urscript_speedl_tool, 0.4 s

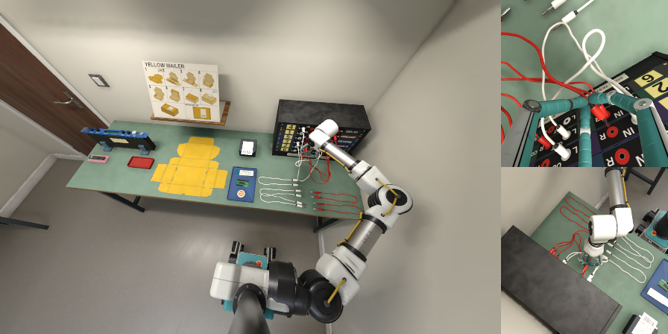R 356 862 599, 3 97 23, -38 -20 90, 0, tips 0 -1 199, 10 7 199, -4 4 202. Base. Camera 1859, 0 86 50, 100 0 0

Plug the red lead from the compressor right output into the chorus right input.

speedl(in_tool([-0.011, 0.033, 0.011, -0.07, -0.05, 0.06]), a=5)
rq_move(192)
set_thumb([0.000, 0.000, 0.000])
set_index([0.000, 0.000, 0.000])
set_middle([0.000, 0.000, 0.000])
set_base([0.000, 0.000, 0.000])
